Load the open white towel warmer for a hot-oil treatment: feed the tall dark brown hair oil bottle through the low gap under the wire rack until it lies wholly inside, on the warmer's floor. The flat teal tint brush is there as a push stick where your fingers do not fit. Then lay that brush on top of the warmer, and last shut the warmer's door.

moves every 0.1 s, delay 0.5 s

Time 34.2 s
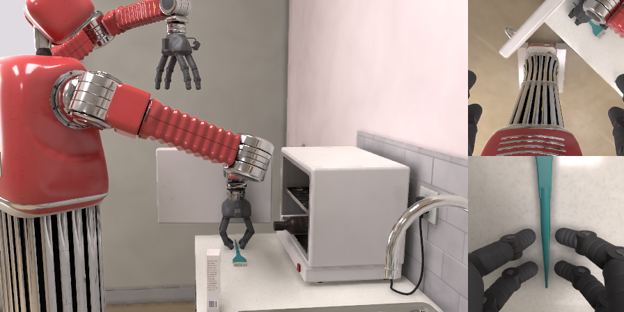C509 R503620579500600500400500492015t518484646i518516646m482515646r482485646e509538500 L458496582500600500571500430126t518574647i518426647m482426647r482574647e387451620

Rt500505500m500495500r500505500
Rt500502499i500498499m500498499r500503499
Rt500506497i500492496m500491496r500509496
Rt500509495i500486493m500486492r500515492
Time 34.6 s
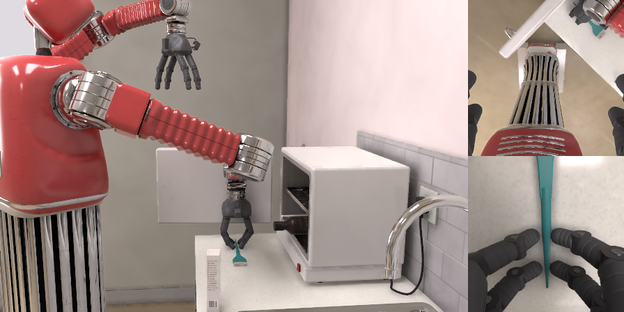C509 R503620579501600500400501492009t518488647i518512646m482511646r482489646e509538500 L458496582500600500571500430126t518574647i518426647m482426647r482574647e387451620

Rt500511495i500484493m500484492r500516492
hold
hold
Ri500486494
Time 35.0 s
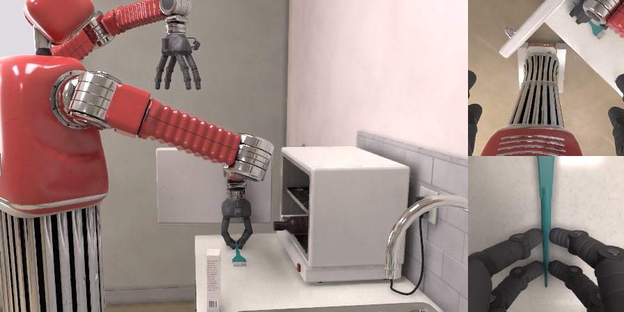C509 R503620579501600501400501492004t518490647i518511647m482509647r482490647e509538500 L458496582500600500571500430126t518574647i518426647m482426647r482574647e387451620

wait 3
R499496498
R499491496
R501485491
R501481484500499501500
R498480479500493500500
R493481478500485500500i500488495m500487494r500513494
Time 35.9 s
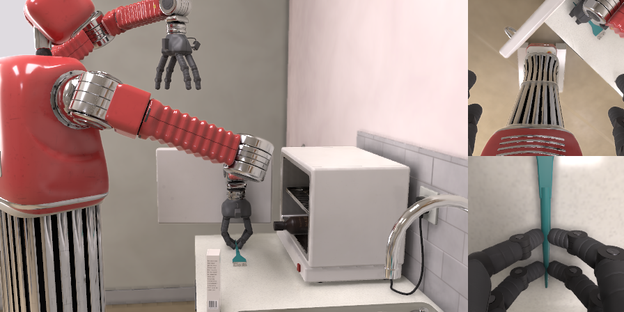C509 R503620578500600500400500492001t518492646i518509646m482508646r482492646e509538499 L458496582500600500571500430126t518574647i518426647m482426647r482574647e387451620

R489484482500480500500t500508496e507487486
R487488486499477499500t500500502i500501502m500501502r500500502
R487490488499476499500t500501502i500499502m500499502r500502502
R487490488499476499500t501500500i500499500m500499500r500501500
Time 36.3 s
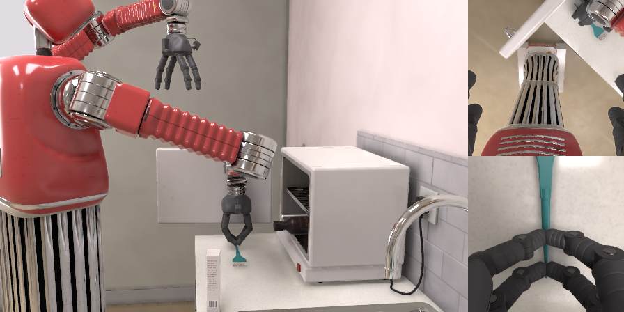C509 R503614574500600500400500491000t518495645i518506644m482505645r482494645e512534493 L458496582500600500571500430126t518574647i518426647m482426647r482574647e387451620

R487490488499476499500t500507496i500489495m500489495r500511495
R486490488499476500500t500505498i500493497m500493497r500507497
R491493492499484500500i500494498
Rr500506498
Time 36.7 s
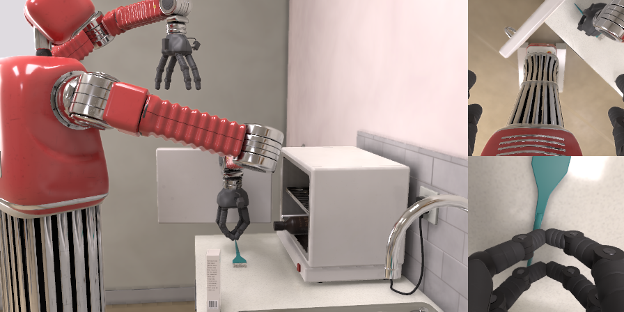C509 R499609567501600500406501465000t518494646i518506645m482506645r482494646e514530489 L458496582500600500571500430126t518574647i518426647m482426647r482574647e387451620

hold
R500499500500500500500
Rt500499500i500499500m500499500r500501500
R499498499t500483504i500518505m500518505r500482505
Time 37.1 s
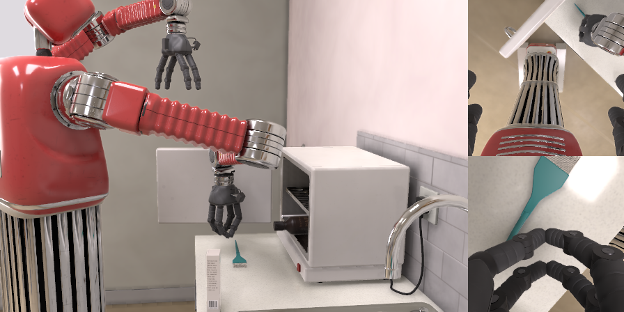C509 R493604562502600499427501432000t519494647i518506646m482506646r482494647e515527485 L458496582500600500571500430126t518574647i518426647m482426647r482574647e387451620

Rt500455505i500534506m500534506r500460506
Rt500445502i500562500m500551503r500446502
Rt500453497i500547498m500552496r500450496
Rt500472494i500537493m500538494r500465493
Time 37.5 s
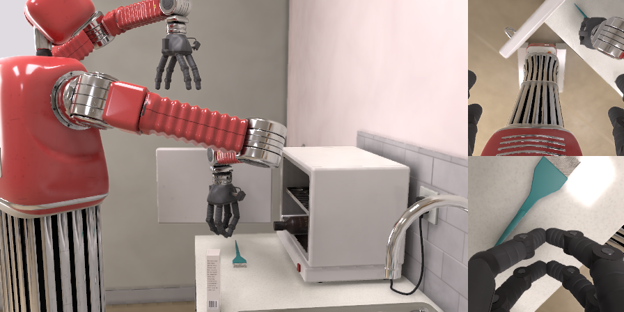C509 R493604562502600499428501430000t519494647i518507647m482506647r482494647e515527485 L458496582500600500571500430126t518574647i518426647m482426647r482574647e387451620

Rt500486496
Rm500509497
Rt500497499i500503499
Rr500499500
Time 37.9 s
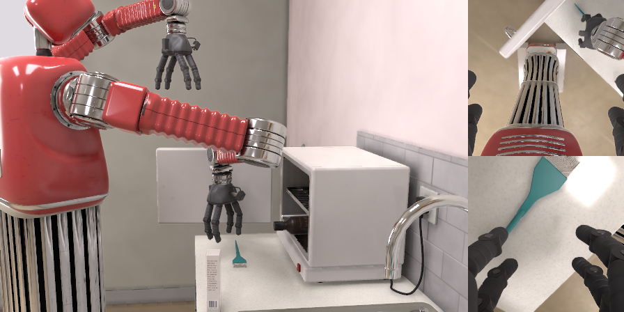C509 R493604562502600499428501430087t519447652i518549653m482544653r482452653e515527485 L458496582500600500571500430126t518574647i518426647m482426647r482574647e387451620

R500499500500501500500t500509500i500496500m500497500r500504500
R500500499500502500500t500513500i500492500m500493500r500508500
R501500499500503500500i500490500m500490500r500510500
R502500499500504500500t500508499i500489499m500489499r500510499
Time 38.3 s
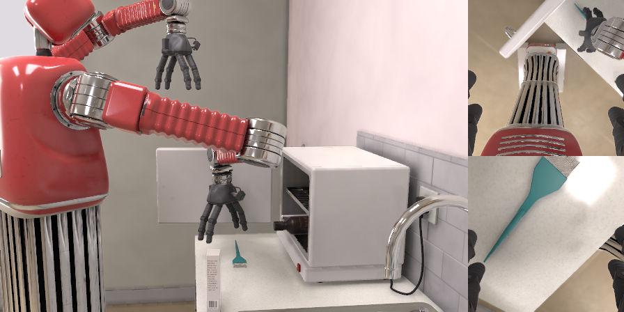C509 R493604562502600499428501430126t519426647i518574647m482573647r482427647e515527485 L458496582500600500571500430126t518574647i518426647m482426647r482574647e387451620

R503501499500506500500t500505500i500489500m500489500r500510500
R503502499501507500500t500505500i500489500m500489500r500511500
R504502499501508500500t500505500i500489500m500489500r500511500
R505502499500509500500t500505500i500489500m500489500r500512500
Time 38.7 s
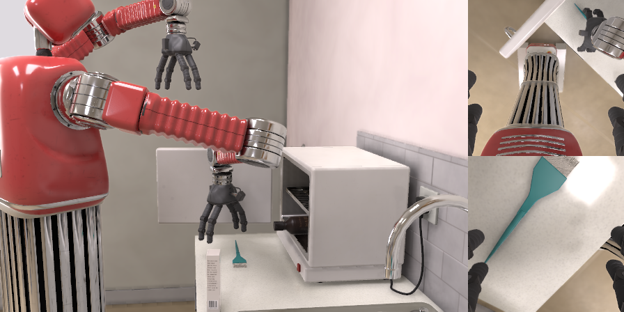C509 R494605561502600499426501432113t519438647i518566647m482567647r482434647e515528485 L458496582500600500571500430126t518574647i518426647m482426647r482574647e387451620

R505502499500510500500t500506500i500489497m500489498r500511498
R505503499500511500500t500507500i500488492m500489493r500511493
R506503499500511500500t500508500i500488488m500488489r500511488
R505503499501511501500t500508497i500489487m500489486r500511486
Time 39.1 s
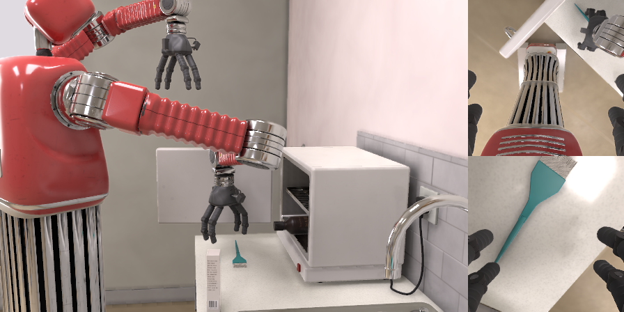C509 R495606561502600500420501440093t519444647i518553647m482554647r482447647e515528484 L458496582500600500571500430126t518574647i518426647m482426647r482574647e387451620

R505503499501511501500t500509493i500490491m500490490r500510490
R506503499500511500500t500509490i500490495m500490494r500510495
R506503499500511500500t500509488i500490498m500490498r500510498
R506503499500511500500t500509490i500494499m500490499r500511499
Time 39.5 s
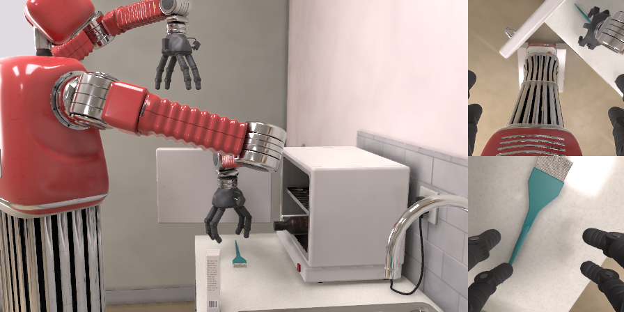C509 R498608561502600499412501453069t519452647i518537640m482539641r482462641e515530484 L458496582500600500571500430126t518574647i518426647m482426647r482574647e387451620

R506503498500511500500t500509494i500495500m500495500r500505500
R505502499501510500500t500508497i500495500m500495500r500505500
R504502499501509500500t500506499r500502500
R504502499500508500500t500505500
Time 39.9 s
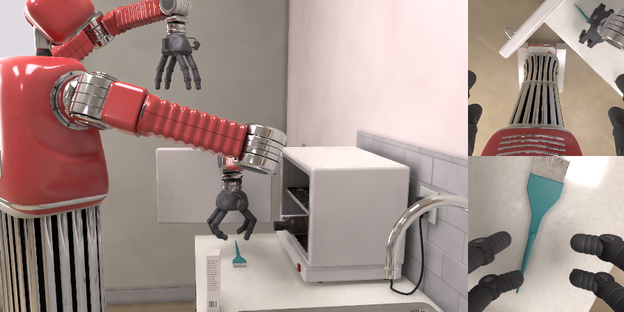C509 R500609561501600499406500467048t518463639i518527631m482528631r482472631e515530483 L458496582500600500571500430126t518574647i518426647m482426647r482574647e387451620

R503501499500506500500t500507500i500499500
R502501499500505500500
R502500499500504500500t500501499i500498499m500498499r500503499
R501500499500503500500t500502499i500494498m500494498r500506498
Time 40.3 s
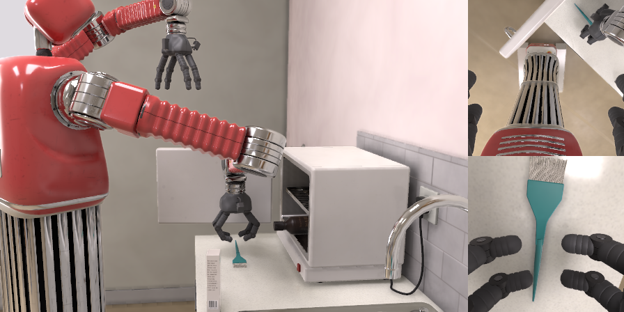C509 R503611561500600500401500483029t518474630i518519630m482519631r482481631e514532482 L458496582500600500571500430126t518574647i518426647m482426647r482574647e387451620

R500499500500502500500t500499500i500499500m500499500r500501500
R500499500t500502501i500502501m500502501r500498501
hold
hold
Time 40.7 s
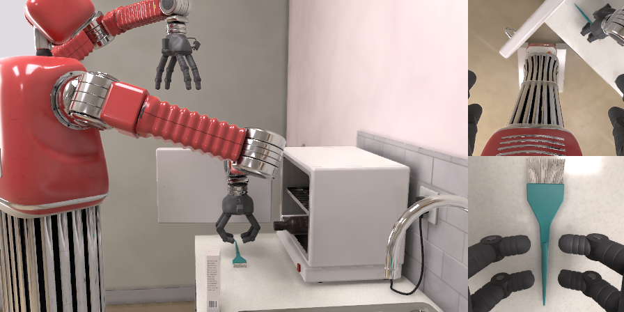C509 R504612560500600500400500492022t518481630i518518630m482518630r482481630e514532481 L458496582500600500571500430126t518574647i518426647m482426647r482574647e387451620

hold
R499505502
R499512504
R499518505
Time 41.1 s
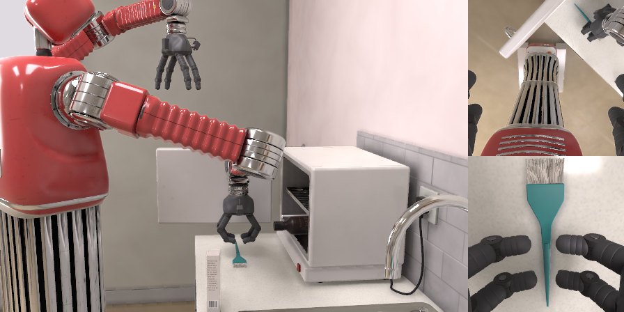C509 R504612560500600500400500493020t518481631i518518630m482518630r482482630e514533482 L458496582500600500571500430126t518574647i518426647m482426647r482574647e387451620

R499519506501500500500
R499516504e498505506
R499510501
R499506501
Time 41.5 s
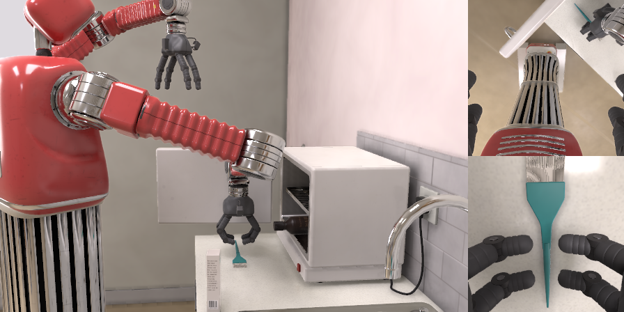C509 R504615561500600500400500493021t518482631i518518631m482518631r482482631e513534483 L458496582500600500571500430126t518574647i518426647m482426647r482574647e387451620

R499505500
R500503499
hold
hold
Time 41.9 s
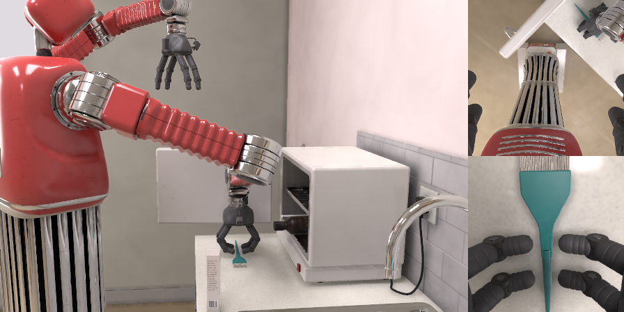C509 R504622563500600500400500493021t518482631i518518631m482518631r482482631e512537486 L458496582500600500571500430126t518574647i518426647m482426647r482574647e387451620

hold
Rt500504500i500497500m500496500r500504500
Rt500505500i500495500m500495500r500505500
Rt500505500m500495500r500505500
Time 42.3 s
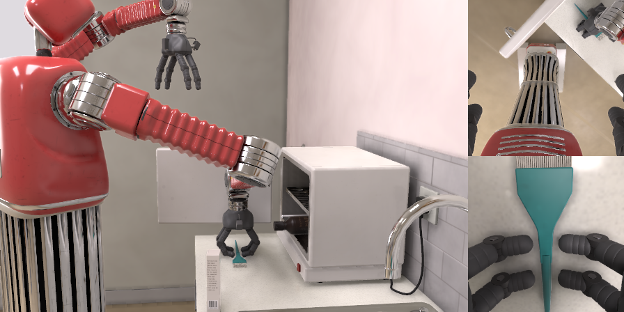C509 R504624563500600500400500493021t518482631i518518631m482518631r482482631e512538486 L458496582500600500571500430126t518574647i518426647m482426647r482574647e387451620

Rt500503500i500495500m500495500r500505500
Rt500503500i500495500m500495500r500505500
Rt500503500i500495500m500495500r500505500
Rt500503500i500495500m500495500r500505500
Rt500500499i500499499m500498499r500502499
Rt500501498i500496497m500495497r500505497
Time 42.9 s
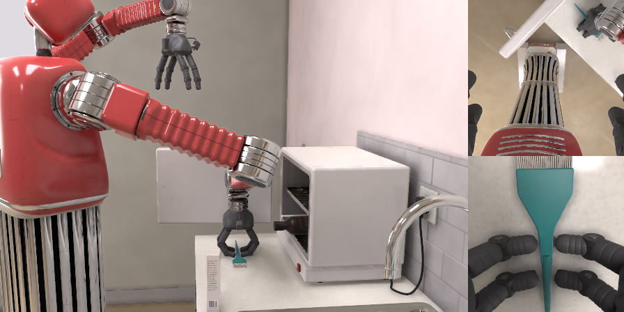C509 R504624563500600500400500493011t518487631i518514631m482514631r482486631e512538486 L458496582500600500571500430126t518574647i518426647m482426647r482574647e387451620

Rt500502497i500495496m500495496r500505496
Rt500502498
Ri500497499
hold
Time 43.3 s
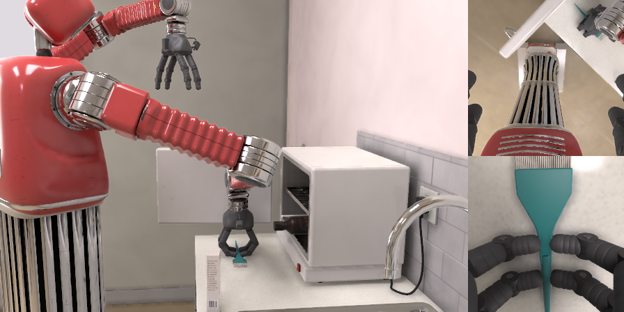C509 R504624563500600500400500493006t519489631i518511631m482510631r482490631e512537486 L458496582500600500571500430126t518574647i518426647m482426647r482574647e387451620

hold
R499495500
R499491500
R500489500t500501500
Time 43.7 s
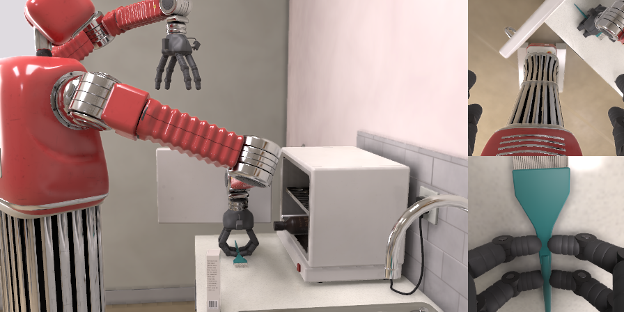C509 R504624563500600500400500493004t518489630i518509629m482510630r482490630e512538486 L458496582500600500571500430126t518574647i518426647m482426647r482574647e387451620

R500489499
R499489499
R499489500
hold
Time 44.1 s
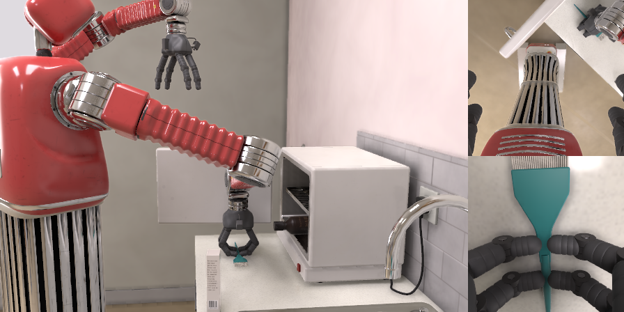C509 R504623563500600500400500493004t518489629i518509630m482509630r482491630e512537486 L458496582500600500571500430126t518574647i518426647m482426647r482574647e387451620

hold
hold
R498497498499495499500
R497494496499489498500
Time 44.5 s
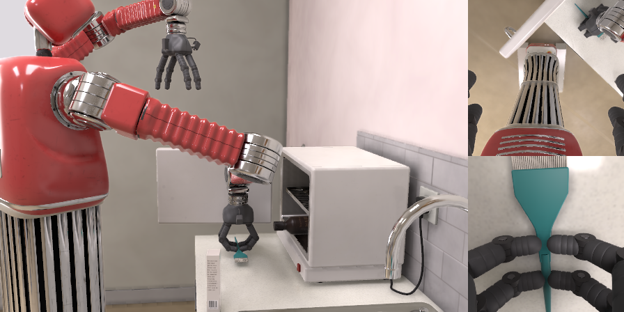C509 R504619563500600501400500493004t518489630i518509630m482509630r482491630e513535485 L458496582500600500571500430126t518574647i518426647m482426647r482574647e387451620

R495492494499483498500
R494491493498478498500
R494490492497475497500
R494490492497475497500
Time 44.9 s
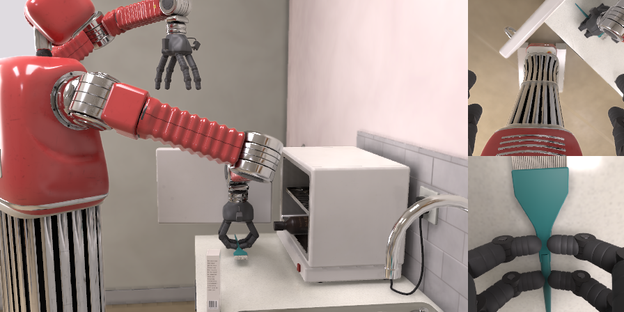C509 R504618563500600500400500493004t518489630i518509630m482509630r482491630e513535485 L458496582500600500571500430126t518574647i518426647m482426647r482574647e387451620

R493490492498475498500
R493490492498475498500
R493491492498475497500e503490498
R493490492497475497500
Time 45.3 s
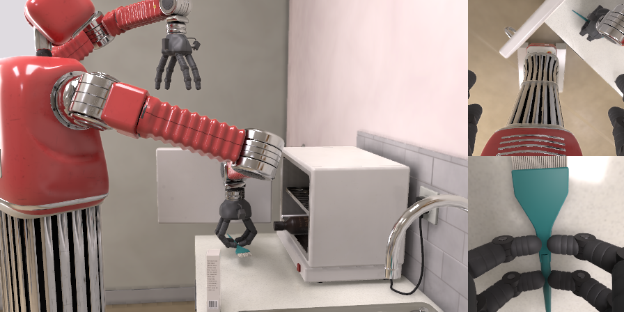C509 R502615561503600498406503466004t518489630i518509630m482509630r482491630e514532484 L458496582500600500571500430126t518574647i518426647m482426647r482574647e387451620

R494490492497475497500
R494490491497475497500m500497499
R493490491498475498500
R493490492498475498500
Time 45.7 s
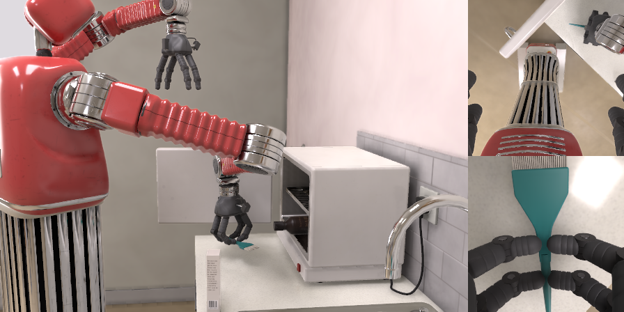C509 R500612557508600497426504433004t518489630i518509630m482509630r482491630e515529483 L458496582500600500571500430126t518574647i518426647m482426647r482574647e387451620

R493490492498475497500
R495491492497476497500
R501492493497476498500m500497498
R509495494498478498500e502489492
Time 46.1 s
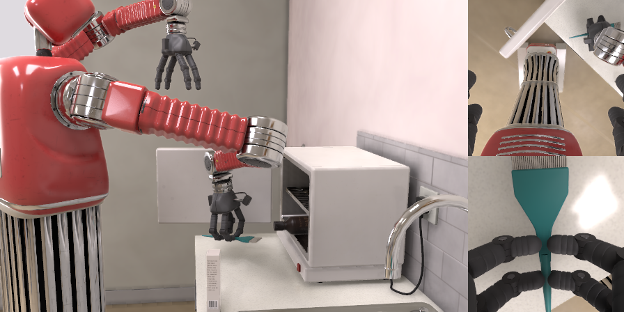C509 R498608554513599497452504413004t518489630i518509630m482509630r482491630e516526482 L458496582500600500571500430126t518574647i518426647m482426647r482574647e387451620

R514499496499486499500
R516501500500494499500
R511501501
hold
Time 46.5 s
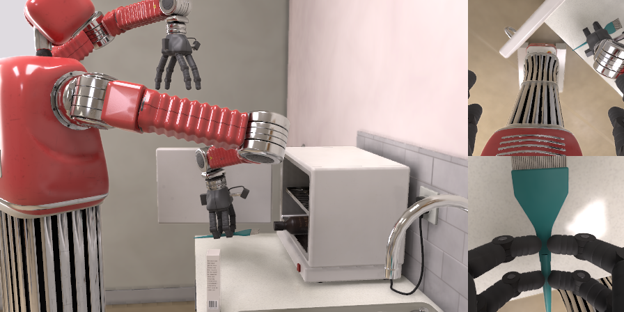C509 R495604551518598500491501400004t518489630i518509630m482509630r482491630e517522479 L458496582500600500571500430126t518574647i518426647m482426647r482574647e387451620

hold
hold
R505497500
R512496501
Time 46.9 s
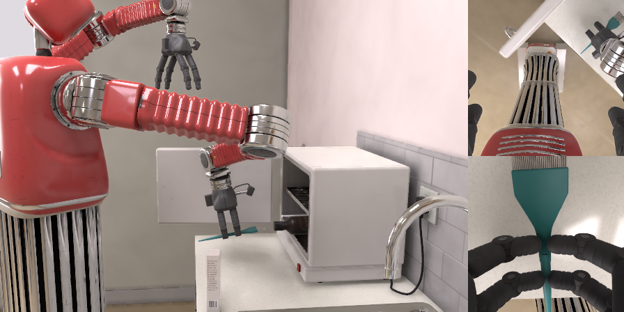C509 R501604550519598502509500400004t518489630i518509630m482509630r482491630e517520476 L458496582500600500571500430126t518574647i518426647m482426647r482574647e387451620

R516496501
R517497501
R518497501
R519498502
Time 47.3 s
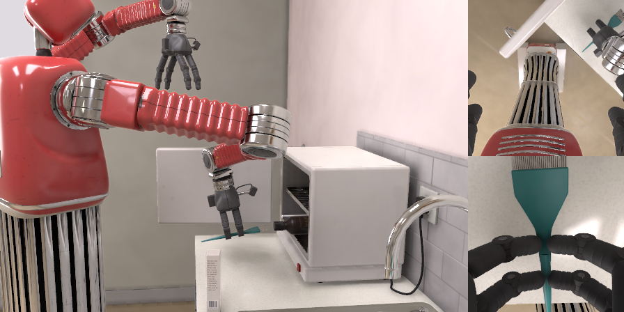C509 R502604550519598502509500400004t518489630i518509630m482509630r482491630e517520476 L458496582500600500571500430126t518574647i518426647m482426647r482574647e387451620

R518499502
R518499501
R518499501
R519498501
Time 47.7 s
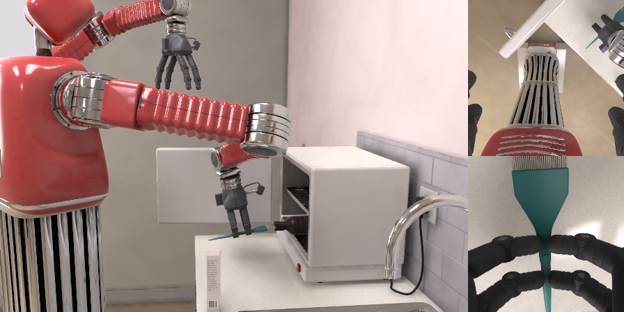C509 R509603551519598502509500400004t518489630i518509630m482509630r482491630e517519475 L458496582500600500571500430126t518574647i518426647m482426647r482574647e387451620

R518498501
R518498501i500497498
R517499501m500497499
R514499501
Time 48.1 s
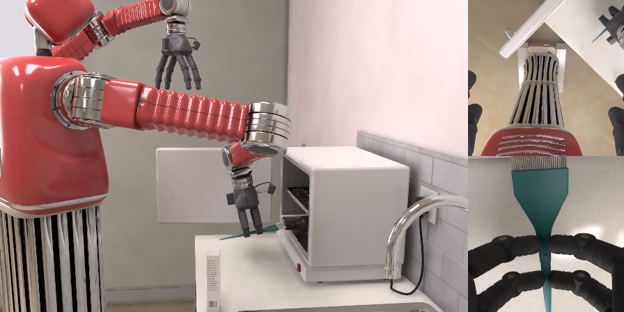C509 R517603552519598501509500400004t518489630i518509630m482509630r482491630e517518474 L458496582500600500571500430126t518574647i518426647m482426647r482574647e387451620

R508499500
hold
hold
hold
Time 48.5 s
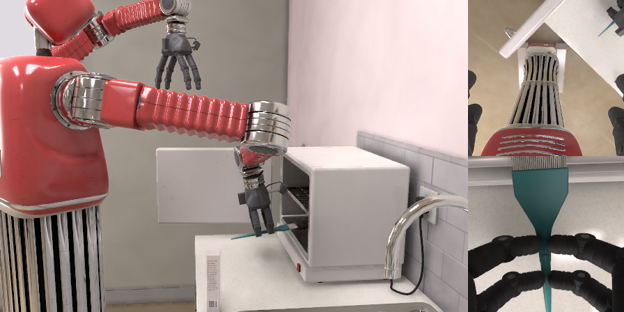C509 R525603552519598502509500400004t518489630i518509630m482509630r482491630e517518474 L458496582500600500571500430126t518574647i518426647m482426647r482574647e387451620

R490497499 L499502503500503499500t500496500i500504500m500504500r500496500
R480493498 L499506509500506497500t500493500i500507500m500507500r500493500
R470486496500503501500 L499511516500509495500t500490500i500510500m500510500r500490500
R467477494501507501500e501490496 L499514521499513493500t500490500i500510500m500510500r500490500
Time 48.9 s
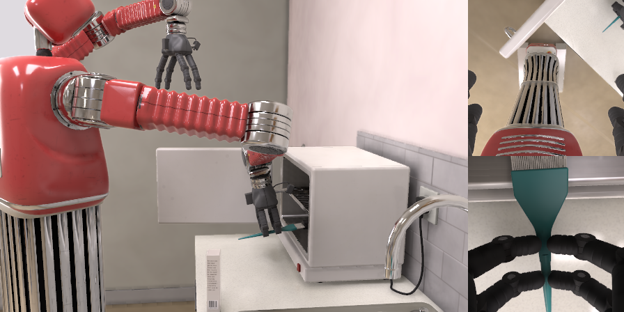C509 R528603553519598502509500400004t518489630i518509630m482509630r482491630e517518474 L458496582500600500571500430126t518574647i518426647m482426647r482574647e387451620

R476463493501513501500 L499518526499516492500t500491500i500510500m500510500r500489500
R489451492501520502500 L499520529500518491500t500493500i500511500m500511500r500489500
R499445492502523503500 L499522531501519490500t500495500i500511500m500511500r500489500
R503442492502525503500 L500523531501519489500t500495500i500511500m500511500r500489500
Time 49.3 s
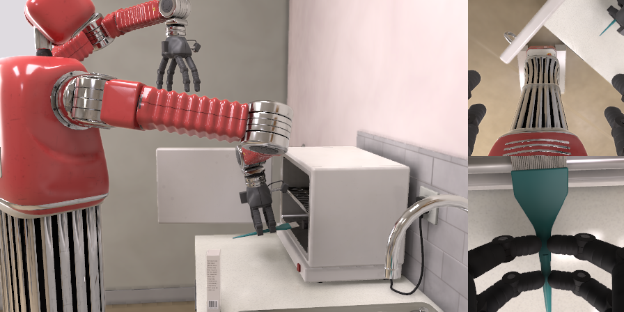C509 R521601552519598501507500400004t518489630i518509630m482509630r482491630e517517473 L459499586504600500565497424118t518567647i518433647m482433647r482567647e385454624

R505442492502525503500 L499523531501519490500t500494500i500511500m500511500r500489500
R504444492502524503500e499480493 L499522531502518490500t500493500i500511500m500511500r500489500
R505444492502525503500e499479493 L500522531503518489500t500492500i500511500m500511500r500488500
R507443492502526503500e498479495 L500522531504519489500t500491500i500512500m500512500r500488500e485515510
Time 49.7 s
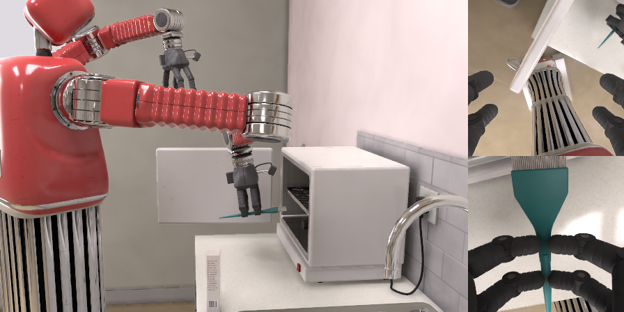C509 R515582549517599499481503402004t518489630i518509630m482509630r482491630e518510469 L459508598516599497543490410095t518557647i518446647m482446647r482554647e377463635

R512449493502526503500 L499522531505518489500t500491500i500512500m500512500r500488500e474527514
R520455494502526503500 L499523531505517488500t500491500i500512500m500512500r500488500e473532514
R529468497502526503500 L499526527504516490500t500491500i500512500m500512500r500488500
R537478499502526503500 L500528522505514491500t500491500i500512500m500512500r500488500
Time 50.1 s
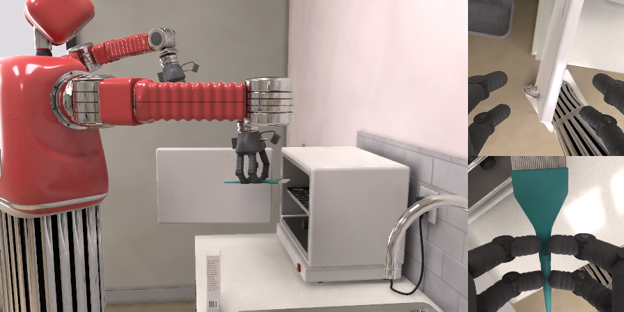C509 R516561546513599498451504413004t518489630i518509630m482509630r482491630e517504466 L460517610528596493518487402077t518550647i518457647m482457647r482543647e369473643

R543490501502524503500 L500530512504511493500t500490500i500512500m500512500r500488500
R545498502502521502500 L499529504502507495500t500489500i500506500m500506500r500494500
R545504503501520501500 L499528499501504497500t500489500i500506500m500506500r500495500
R544506503501519501500 L499527495501502498500t500489500
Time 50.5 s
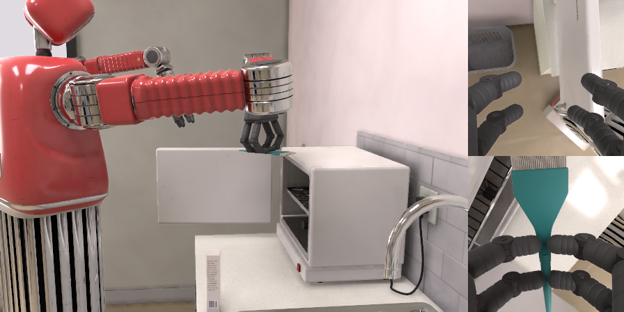C509 R523541543507600498421504438004t518489630i518509630m482509630r482491630e517497464 L460527623541591490490493401052t518539647i518471647m482471647r482529647e358484649

R537508503502515501500 L500523493t500498499i500503499m500503499r500497499
R530510502501511500500 L499522492t500492497i500513495m500513495r500487495
R520511501501507500500 L499521491t500498500i500500499m500500499r500499500
R512511501 L499521491500501500500t500497501i500498501m500498501r500502501e503506500
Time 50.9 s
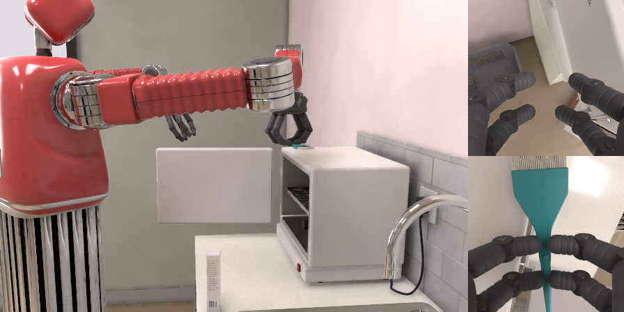C509 R544538544501600499404501473004t518489630i518509630m482509630r482491630e517496468 L460542627548587487475499403026t518525647i518482647m482482647r482517647e352496652

R506510500 L499516493t500498501
R503508500500500499500 L499510495500500500500t500495498i500507498m500507498r500493497
L499504497t500498500i500499500m500499500r500501500
Ri500498499
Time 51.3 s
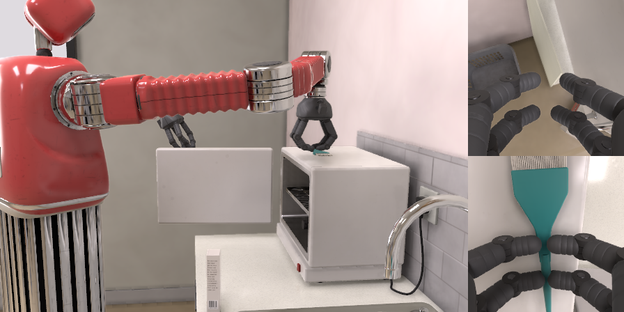C509 R557543545499600500400499491004t518489630i518509630m482509630r482491630e518497474 L460553624548587487475500403010t518517645i518491644m482491644r482509644e352500652

R500499499
Lr500503501
hold
Rm500497498
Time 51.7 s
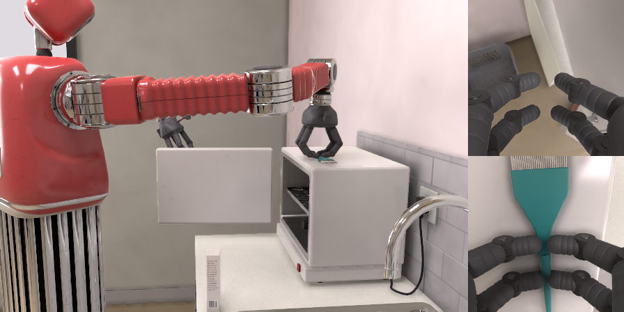C509 R559547546500600500400500491004t518489630i518509629m482509630r482491630e518498475 L460558623548587487474500403009t518514645i518489645m482489645r482511645e353502652

L499498499
hold
hold
hold
Ri500499499m500498499r500502499
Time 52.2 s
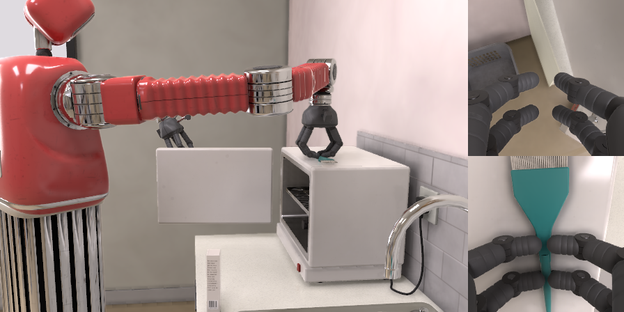C509 R559547546500600500400500491004t518489630i518509629m482509630r482491630e518499475 L460558622548587487474500403013t518515647i518485646m482485646r482515647e353502652

Rt500500501i500499500m500499500r500501500 L499498499
Rt500499500i500501500m500501500r500499500
hold
Rt500498500i500502500m500502500r500498500
Rt500498500i500502500m500502500r500498500
Rt500495500i500506500m500506500r500494500
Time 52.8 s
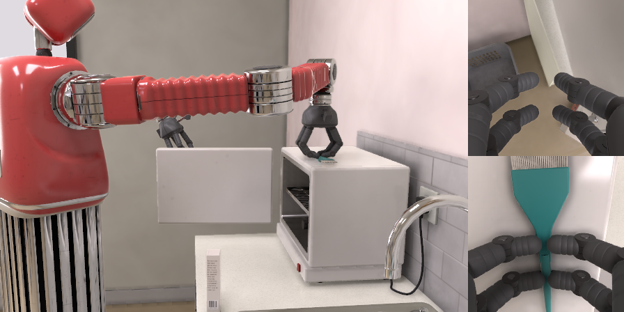C509 R559547546500600500400500491004t518489630i518509629m482509630r482491630e518499475 L460558622548587487474500403013t518515647i518485646m482485646r482515647e353502652

Rt500492500i500509500m500509500r500491500
Rt500490502i500511501m500511501r500489501
Rt500494501
Rm500505500
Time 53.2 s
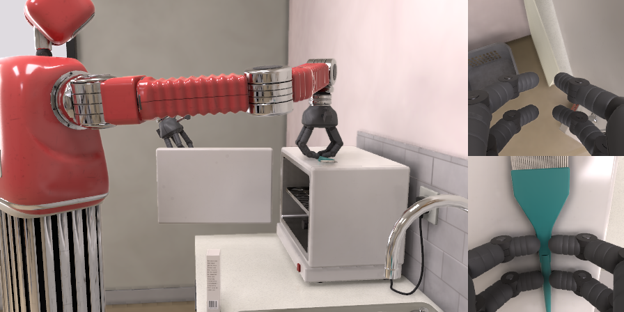C509 R559547545500600500400500491007t518487630i518511629m482511630r482489630e518499475 L460558622548587487474500403013t518515647i518485646m482485646r482515647e353502652

Rt500498501m500502500r500498500
Rt500499500
hold
Rt500500499
